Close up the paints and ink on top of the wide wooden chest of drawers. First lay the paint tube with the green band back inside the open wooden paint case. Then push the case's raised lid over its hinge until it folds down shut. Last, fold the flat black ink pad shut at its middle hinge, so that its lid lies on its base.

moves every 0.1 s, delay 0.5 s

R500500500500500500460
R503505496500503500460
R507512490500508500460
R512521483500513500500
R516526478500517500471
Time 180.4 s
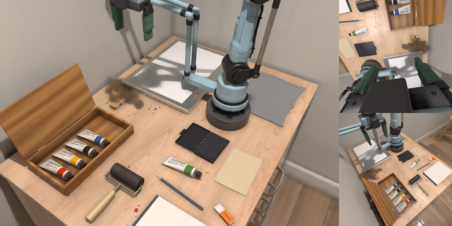C543 R478605446500600500418500557094

R518530475500520500500
R519530474500520500500
R519531473499520500500
R519531473499520500500
R518531474499521499500
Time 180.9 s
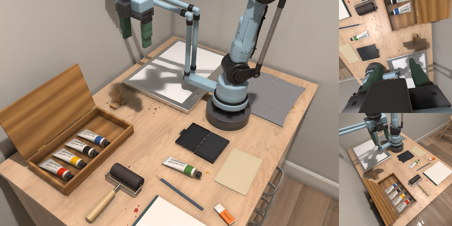C543 R481611441500600500425500566060

R518530474500521499500
R518530475500520500500
R519531474500520500500
R519531474499520500500
R519531474499521500500
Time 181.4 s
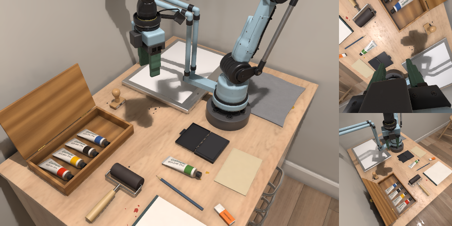C543 R491627427500600500455500589052

R518530474499521500500
R518530474500520499500
R518530474500520499500
R519531474499520500500
R519531474499521500500
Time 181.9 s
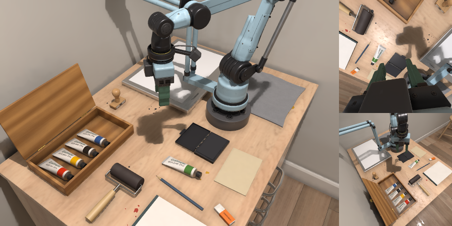C543 R499641415500600500484500599052

R519531474499521500500
R518530474500520500500
R518530474500520500500
R516527477499518499500
R513521482499515499500
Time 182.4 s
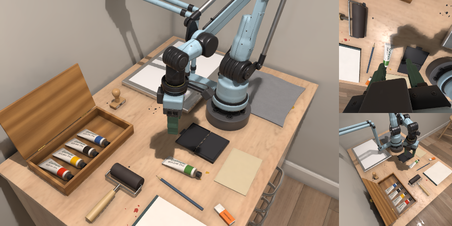C543 R507656402500600500519500598052

R508513489499509500500
R504506494500504500500
hold
hold
hold
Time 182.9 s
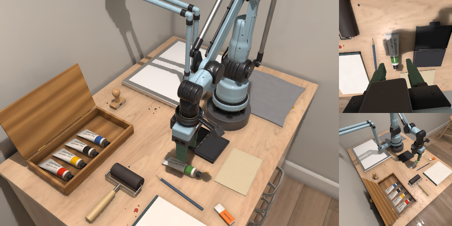C543 R516671390500600500549500587052

R500510501
R500522502
R500532502499501500500
R500534501
R500528501
R500520500500500500474
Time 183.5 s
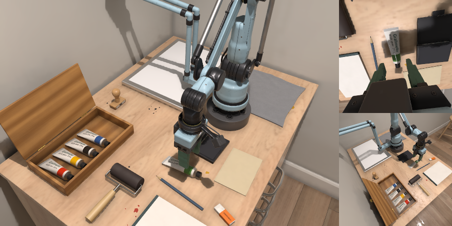C543 R517673388500600500554500584052

R500512500
hold
hold
R500500500
hold
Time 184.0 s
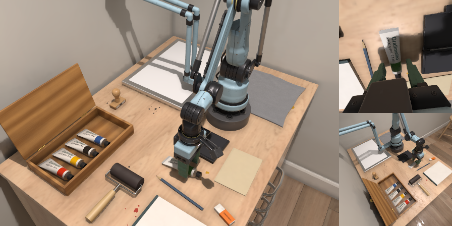C543 R517687388500600499555501583052

hold
hold
R500500500500500500490
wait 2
R499486501
R497472502
R491459506
R484456510
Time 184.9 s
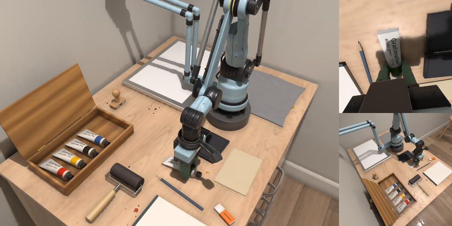C543 R517690388500600499555501583032

R471464517
R460478523501501500500
R453490527
R451496529
R450499529
